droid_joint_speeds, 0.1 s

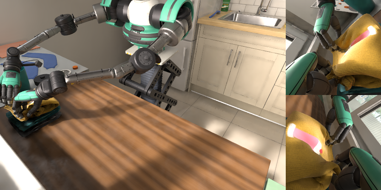R joints 85 33 -86 47 133 -40 -85, 729 -174 77, 40 14 -91, 35 89 29, 3, tips 18 42 123, 23 61 126, 4 59 126, -13 52 122, -28 54 109. L joints 71 1 -45 40 70 -43 -59, 726 -53 77, 39 -15 -91, -35 89 -30, 0, tips 15 -44 122, 20 -60 126, 4 -57 126, -13 -51 122, -28 -53 109. Torso joints 217. Base. Camera 873 654 563, -64 -51 -58, -63 78 0

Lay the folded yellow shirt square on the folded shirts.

[-0.04, -0.05, 0.02, -0.09, -0.02, -0.01, -0.06, 1.00, 0.000, 0.000, 0.000, 0.000, 0.000, 0.000, 0.000, 0.000, 0.000, 0.000, 0.000, 0.000, 0.000, 0.000, 0.000, 0.18, -0.21, 0.06, -0.55, 0.17, -0.04, -0.45, 1.00, 0.000, 0.000, 0.000, 0.000, 0.000, 0.000, 0.000, 0.000, 0.000, 0.000, 0.000, 0.000, 0.000, 0.000, 0.000, 0.000, 0.000, 0.000, 0.00]
